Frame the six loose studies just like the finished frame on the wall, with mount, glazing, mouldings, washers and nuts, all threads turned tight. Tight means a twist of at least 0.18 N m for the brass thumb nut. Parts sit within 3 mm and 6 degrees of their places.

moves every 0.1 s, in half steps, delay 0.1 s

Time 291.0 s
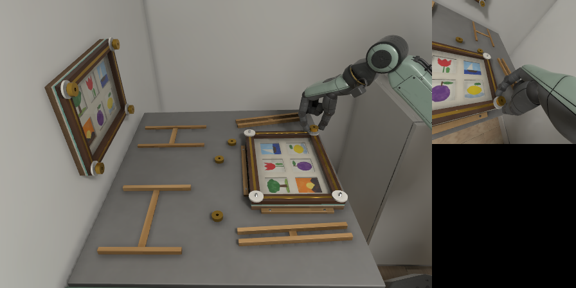C535 R565615436498600502426497567000t504543649i537569650m508554584r487550575e649600368

Rt510507500i495492498
Rt510506499i496493497
R500502500t510506499i495493497
Rt511506498i494493497
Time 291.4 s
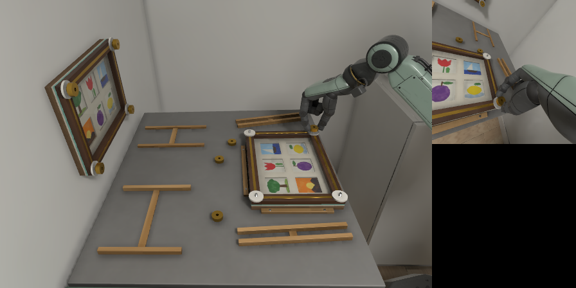C535 R565614436498600502426497567000t506543649i534569650m508554584r487550575e649600368

Rt512507498i493493497
Rt513508497i494493496
Rt513509497i494492496
Rt512511497i495490497
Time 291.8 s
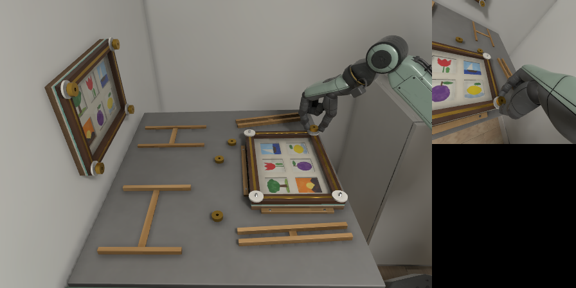C535 R566615436498600502426497567007t512538649i526574650m508554584r487550575e649600368

Rt510511497
Rt504499500i498501500
Rt502496500i500504500
Rt501496500i501504500
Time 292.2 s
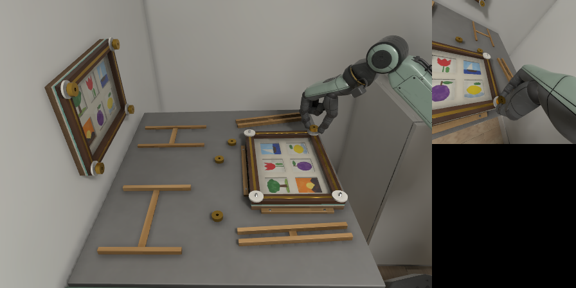C535 R566615436498600502426497567011t519535649i521576650m508554584r487550575e649600368

Rt496498500i505502500
Rt489502500i510499500
Rt485506500i514494500
Rt487508500i512493500
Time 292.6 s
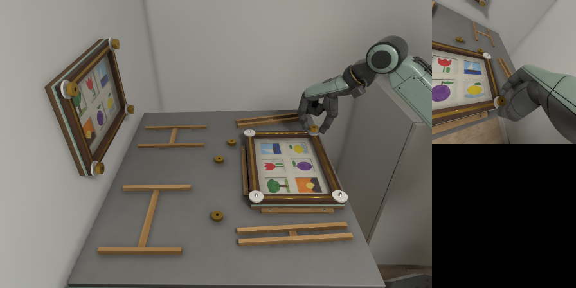C535 R565615436498600502426497567014t514533649i527578650m508554584r487550575e649600368

Rt495509499i505492499
Rt504510499i498490498
Rt509511499i494489497
Rt510507500i494492498
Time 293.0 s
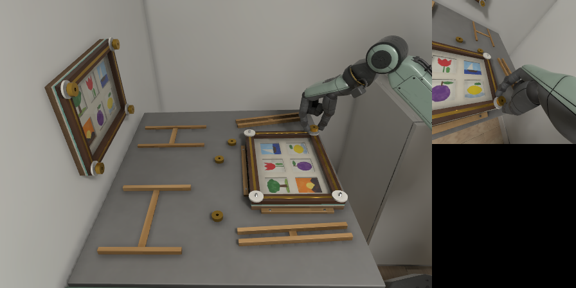C535 R565615436498600502426497567000t505544649i536568650m508554584r487550575e649600368

hold
Rt510506499i495493497
Rt510506498i495493497
Rt511507497i494493496
